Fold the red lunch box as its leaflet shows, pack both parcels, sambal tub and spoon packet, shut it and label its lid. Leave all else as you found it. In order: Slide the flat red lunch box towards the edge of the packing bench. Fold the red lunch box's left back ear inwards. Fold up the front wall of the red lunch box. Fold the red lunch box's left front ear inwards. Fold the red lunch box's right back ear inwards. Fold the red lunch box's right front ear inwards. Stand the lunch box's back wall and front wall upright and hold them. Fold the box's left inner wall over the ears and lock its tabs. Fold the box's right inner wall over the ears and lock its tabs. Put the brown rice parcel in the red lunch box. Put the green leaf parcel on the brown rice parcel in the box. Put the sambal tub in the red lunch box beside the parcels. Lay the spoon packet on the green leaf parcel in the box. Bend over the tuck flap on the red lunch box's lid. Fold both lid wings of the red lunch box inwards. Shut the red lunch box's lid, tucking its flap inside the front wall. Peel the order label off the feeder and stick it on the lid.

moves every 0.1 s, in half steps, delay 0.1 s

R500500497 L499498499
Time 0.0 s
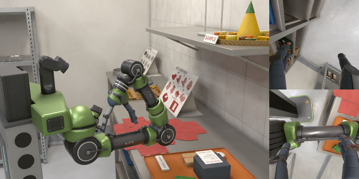C516 R479620540500600500585500553126t500425646i512574647m488574647e524642566 L417735773510588547417533455126t500575645i512426647m488426647e402704675

R500496497 L499494499
R500490497e500494500 L499488499e501488501
R499478496e500482500 L500476497e501478501
R497466497e500470500 L500464497e500464500
R497456497e500458500 L500452497e501454501
R497444497e500448500 L499442499e501446501
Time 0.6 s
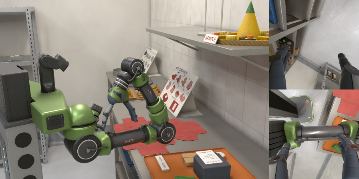C516 R479617540500600500585500553126t500425646i512574647m488574647e525639566 L417732773510588547417533455126t500575645i512426647m488426647e402701675

R500434497e500438500 L499432499e501442504
R500436497e500440500 L499434499e503442503
R500442497e500444500 L500438497e501444501
R499446496e500450500 L500442497e501444501
R499446496e500448500 L500442497e501444501
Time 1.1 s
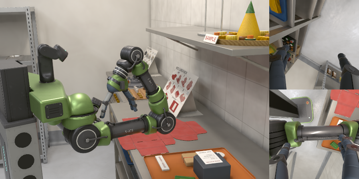C516 R479605540500600500585500553126t500425646i512574647m488574647e525627566 L417720773510588547417533455126t500575645i512426647m488426647e402690676

R499444496e500448500 L500442497e501444501
R500446497e500450500 L499444499e501444501
R500444497e500448500 L499442499e501444501
R500446497e500450500 L499444499e501444501
R499446496e500448500 L500442497e501444501
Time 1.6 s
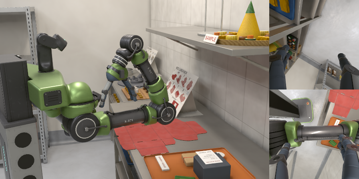C516 R479593540500600500585500553126t500425646i512574647m488574647e525615566 L417709773510588547417533455126t500575645i512426647m488426647e402679676

R499448496e500452500 L500446497e501444501
R497446497e500450500 L500444497e501444501
R499446499e499450501 L500444497e501444501
R499444499e499448501 L499442499e501444501
R500446497e500450500 L499442499e501444501
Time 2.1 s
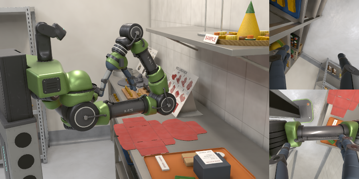C516 R479582540500600500585500553126t500425646i512574647m488574647e525604566 L417698773510588547417533455126t500575645i512426647m488426647e402668676

R499448496e500450500 L499444499e501446501
R499450496e500454500 L500448497e500448500
R499448496e500452500 L500446497e501448501
R499450496e500454500 L500448497e501448501
R499450496e500454500 L500448497e501448501
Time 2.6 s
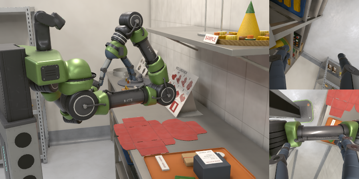C516 R479571540500600500585500553126t500425646i512574647m488574647e525593566 L417687773510588547417533455126t500575645i512426647m488426647e402657676

R499452496e500456500 L499450499e500448500
R499458496e499462499 L500456497e501448499
R500466497e499472499 L500464497e500456497
L499476496e501470499
R500490497
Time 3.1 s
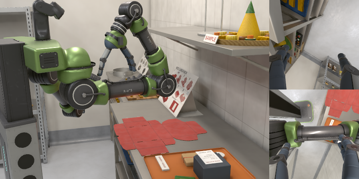C516 R479562540500600500585500553126t500425646i512574647m488574647e525584566 L417677773510588547417533455126t500575645i512426647m488426647e402647675

L499494499
hold
hold
hold
hold
R499496496 L500494497
